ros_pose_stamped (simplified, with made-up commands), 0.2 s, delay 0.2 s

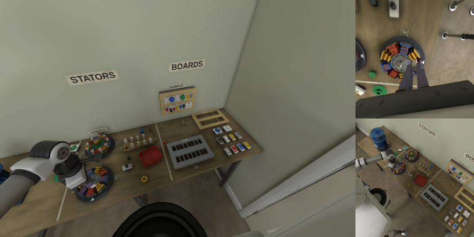R 549 256 107, 0 0 -100, -94 -34 0, 11. Base. Camera 248 -26 645, 69 -23 -68, -32 -95 0
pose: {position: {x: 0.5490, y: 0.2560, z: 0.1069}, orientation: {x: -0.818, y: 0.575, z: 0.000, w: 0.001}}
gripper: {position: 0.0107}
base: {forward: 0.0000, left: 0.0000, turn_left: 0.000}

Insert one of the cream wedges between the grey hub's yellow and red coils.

pose: {position: {x: 0.5430, y: 0.2602, z: 0.0975}, orientation: {x: -0.821, y: 0.570, z: -0.001, w: 0.001}}
gripper: {position: 0.0002}
